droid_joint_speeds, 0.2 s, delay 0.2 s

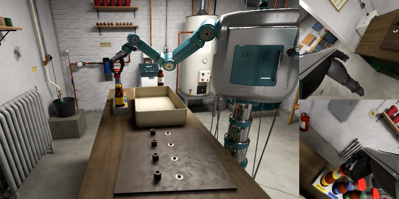R joints -21 44 72 99 36 -89 12, 187 -730 260, 1 0 -100, 52 -86 0, 0, tips 15 41 121, 23 56 123, 6 55 123. L joints 64 38 -68 125 38 -97 73, 436 132 259, 0 0 -100, -100 0 0, 96, tips 15 12 123, 21 -106 124, 4 -106 125. Torso joints 473. Base. Camera 1066 -167 453, -87 -35 -34, -37 93 -1

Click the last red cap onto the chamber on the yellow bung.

[0.02, 0.19, 0.10, -0.04, 0.07, -0.19, 0.01, 0.88, -0.003, -0.058, 0.013, 0.003, 0.054, 0.007, 0.000, 0.051, 0.010, 0.01, -0.05, -0.02, -0.03, -0.01, -0.02, 0.00, 0.00, 0.000, 0.000, 0.000, 0.000, 0.000, 0.000, 0.000, 0.000, 0.000, 0.001, 0.000, 0.000, 0.00]
